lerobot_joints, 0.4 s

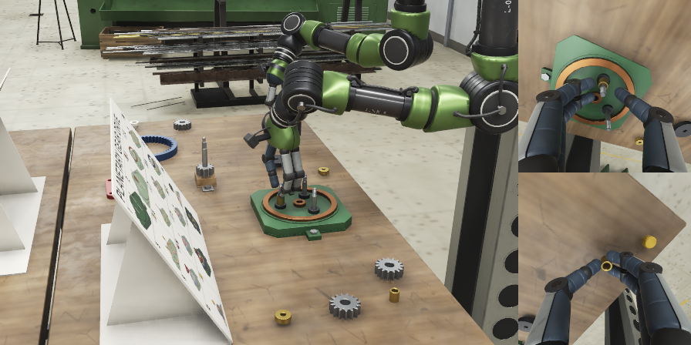R joints 48 -7 103 40 -95 93, 360 -421 37, 0 0 -100, -73 -68 0, 6, tips 0 -12 145, 12 11 147, -12 11 147. L joints -5 -11 111 35 -80 120, 420 130 69, 0 0 -100, 42 -91 0, 28, tips 0 23 145, 12 -22 147, -12 -21 147. Torso joints 761. Base. Camera 566 1309 622, -8 -91 -41, -100 8 0
{"right_j1.pos": 47.6, "right_j2.pos": -7.0, "right_j3.pos": 102.5, "right_j4.pos": 40.3, "right_j5.pos": -94.7, "right_j6.pos": 92.9, "right_grip.pos": 5, "right_thumb_x.pos": 0.0, "right_thumb_y.pos": -12.4, "right_thumb_z.pos": 144.8, "right_index_x.pos": 11.5, "right_index_y.pos": 11.0, "right_index_z.pos": 146.6, "right_middle_x.pos": -11.5, "right_middle_y.pos": 10.9, "right_middle_z.pos": 146.8, "left_j1.pos": -4.7, "left_j2.pos": -10.7, "left_j3.pos": 111.2, "left_j4.pos": 34.6, "left_j5.pos": -80.1, "left_j6.pos": 119.9, "left_grip.pos": 22, "left_thumb_x.pos": 0.0, "left_thumb_y.pos": 23.1, "left_thumb_z.pos": 145.2, "left_index_x.pos": 11.5, "left_index_y.pos": -22.0, "left_index_z.pos": 146.8, "left_middle_x.pos": -11.5, "left_middle_y.pos": -21.5, "left_middle_z.pos": 146.5, "t1.pos": 760.9, "forward.pos": 0.0, "left.pos": 0.0, "turn_left.pos": 0.0}

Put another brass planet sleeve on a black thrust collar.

{"right_j1.pos": 33.7, "right_j2.pos": -15.1, "right_j3.pos": 113.9, "right_j4.pos": 39.9, "right_j5.pos": -93.7, "right_j6.pos": 99.4, "right_grip.pos": 0, "right_thumb_x.pos": 0.0, "right_thumb_y.pos": -8.0, "right_thumb_z.pos": 143.3, "right_index_x.pos": 11.5, "right_index_y.pos": 6.9, "right_index_z.pos": 144.9, "right_middle_x.pos": -11.5, "right_middle_y.pos": 6.3, "right_middle_z.pos": 145.0, "left_j1.pos": 4.9, "left_j2.pos": -14.1, "left_j3.pos": 121.8, "left_j4.pos": 35.9, "left_j5.pos": -89.1, "left_j6.pos": 119.6, "left_grip.pos": 22, "left_thumb_x.pos": 0.0, "left_thumb_y.pos": 22.4, "left_thumb_z.pos": 145.1, "left_index_x.pos": 11.5, "left_index_y.pos": -22.8, "left_index_z.pos": 146.4, "left_middle_x.pos": -11.5, "left_middle_y.pos": -22.3, "left_middle_z.pos": 146.3, "t1.pos": 760.9, "forward.pos": -0.1, "left.pos": -0.1, "turn_left.pos": 0.0}
